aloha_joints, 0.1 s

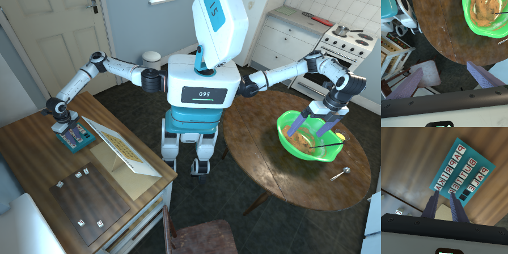R joints 95 125 -111 94 -94 74 81, 130 -662 78, 0 1 -100, -94 34 0, 32. L joints 4 120 19 101 125 -103 20, 337 423 430, 0 0 -100, 0 100 0, 128. Torso joints 381. Base. Camera 805 -179 1003, -64 14 -75, 7 99 12
[0.063, 2.101, 0.325, 1.767, 2.184, -1.802, 0.343, 1.00, 1.662, 2.180, -1.939, 1.648, -1.641, 1.285, 1.405, 0.25, 0.381, 0.000, 0.000, 0.000]

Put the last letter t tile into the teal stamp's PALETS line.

[0.064, 2.097, 0.322, 1.772, 2.181, -1.800, 0.345, 1.00, 1.688, 2.042, -1.972, 1.624, -1.635, 1.281, 1.240, 0.25, 0.383, 0.000, 0.000, 0.000]
